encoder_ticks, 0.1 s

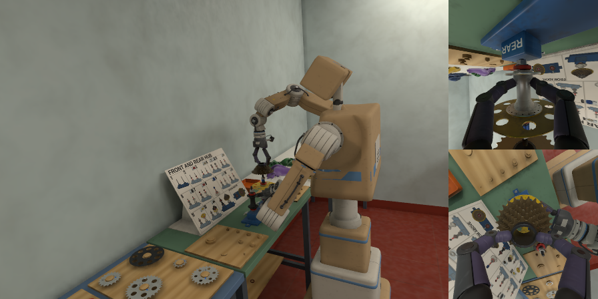R joints 122 -4 -114 80 -71 35 24, 404 -61 1040, 0 -1 -100, -86 51 -1, 37, tips 0 -26 130, 0 28 130. L joints 33 18 -87 107 27 -45 -58, 399 -52 887, 69 -59 -42, 66 76 0, 19, tips 0 18 145, 0 -17 146. Torso joints 518. Base. Camera -199 1174 1426, 54 -81 -20, -84 -53 -11
3442,2001,755,2955,1246,2447,2317,37,0,-26,130,0,28,130,2424,2257,1062,3264,2350,1535,1386,19,0,18,145,0,-17,146,518,0,0,2048

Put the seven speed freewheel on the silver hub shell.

3395,2001,752,2970,1269,2396,2339,22,0,-13,123,0,5,119,2424,2258,1062,3265,2350,1534,1386,4,0,-7,132,0,19,125,518,0,0,2048
